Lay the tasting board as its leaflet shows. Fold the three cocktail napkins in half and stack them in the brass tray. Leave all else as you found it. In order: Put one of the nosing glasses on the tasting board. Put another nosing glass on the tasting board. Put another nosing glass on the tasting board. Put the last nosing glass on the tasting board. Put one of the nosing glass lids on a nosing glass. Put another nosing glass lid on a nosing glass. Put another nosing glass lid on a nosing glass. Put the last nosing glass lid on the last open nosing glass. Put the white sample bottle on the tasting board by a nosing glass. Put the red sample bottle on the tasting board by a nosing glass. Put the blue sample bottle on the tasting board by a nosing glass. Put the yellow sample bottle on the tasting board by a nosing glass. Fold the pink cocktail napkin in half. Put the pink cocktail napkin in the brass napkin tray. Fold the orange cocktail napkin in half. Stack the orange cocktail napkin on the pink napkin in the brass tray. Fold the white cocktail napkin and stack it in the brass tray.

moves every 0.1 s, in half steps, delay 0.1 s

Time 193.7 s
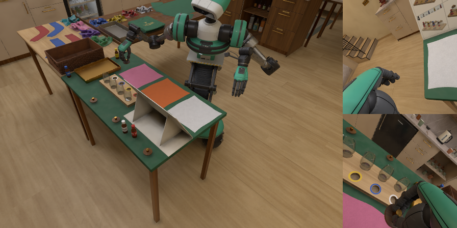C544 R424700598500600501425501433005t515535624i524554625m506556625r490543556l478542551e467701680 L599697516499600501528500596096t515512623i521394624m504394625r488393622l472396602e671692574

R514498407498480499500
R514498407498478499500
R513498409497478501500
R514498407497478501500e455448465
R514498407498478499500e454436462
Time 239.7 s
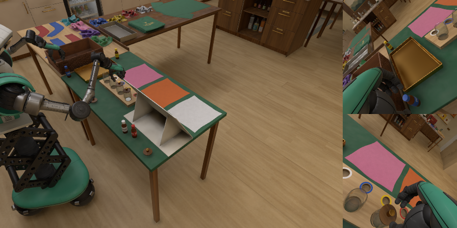C544 R414700549500600500575500566036t515521624i524572626m507572625r490540566l478539559e385692456 L307697597500600500425500434041t515481624i521425625m504425625r488424622l473422610e214689584

R446498419500506500500e500512427
R444504413497506501500
R445504411499506502500
R449504411499506502500
R465504406497508501500
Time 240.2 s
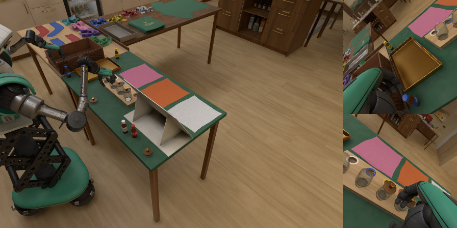C544 R401699528501600501578499562036t515521624i524572626m507572625r490540566l478539559e384695436 L307697596500600500425500434041t515481624i521425625m504425625r488424622l473422610e214689584

R488504401497512501500
R516502403499514502500
R540502408499516502500
R557502414497516501500
R566502419497516501500
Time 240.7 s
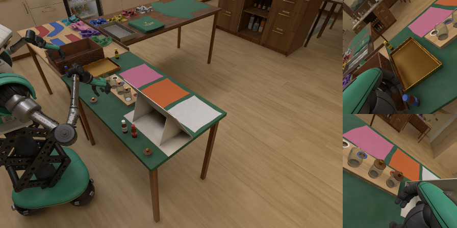C544 R403700504500600501585499553036t515521624i524572626m507572625r490540566l478539559e379689412 L307697596500600500425500434041t515481624i521425625m504425625r488424622l473422610e214689584

R568502419498516499500
R568502419500516500500
R567502421500514500500
R567502421498514499500
R567502421498516499500
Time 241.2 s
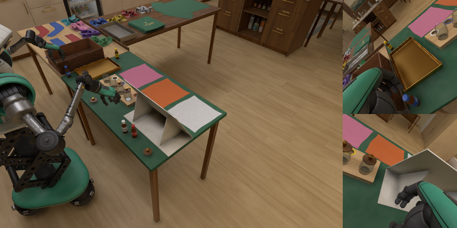C544 R421701484500600500591500542036t515521624i524572626m507572625r490540566l478539559e371685398 L307697596500600500425500434041t515481624i521425625m504425625r488424622l473422610e214689584

R567502421498516499500
R567502421498516499500
R567502421498516499500
R566502423498516499500
R566502423498516499500
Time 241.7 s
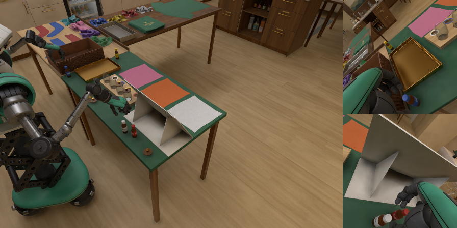C544 R438701465500600500596500529036t515521624i524572626m507572625r490540566l478539559e367689397 L307697596500600500425500434041t515481624i521425625m504425625r488424622l473422610e214689584

R566502423498516499500
R567500421500516500500
R567502421501516498500
R566502423499516497500
R564514427498516499500e511478496
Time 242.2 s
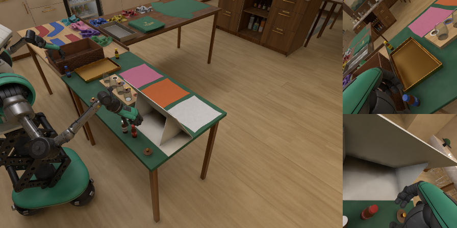C544 R456702445500600501599500515036t515521624i524572626m507572625r490540566l478539559e368688397 L307697596500600500425500434041t515481624i521425625m504425625r488424622l473422610e214689584

R562530432498514499500
R553552446498512499500
R540566464499508497500
R528568478499506497500
R519562487
